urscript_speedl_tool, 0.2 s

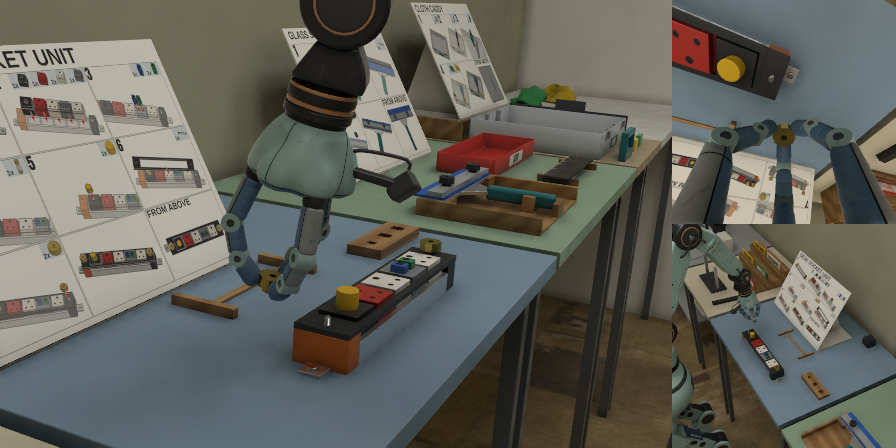R -42 257 747, -21 98 6, -58 -7 -81, 20, tips 0 -18 146, 15 9 147, -15 9 146. Base. Camera 1145, 2 26 96, 100 -6 0

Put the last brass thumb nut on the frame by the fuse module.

speedl(in_tool([0.042, -0.045, -0.011, 0.02, 0.08, -1.77]), a=5)
rq_move(247)
set_thumb([0.000, 0.000, 0.000])
set_index([0.000, 0.000, 0.000])
set_middle([0.000, 0.000, 0.000])
set_base([0.000, 0.000, 0.00])
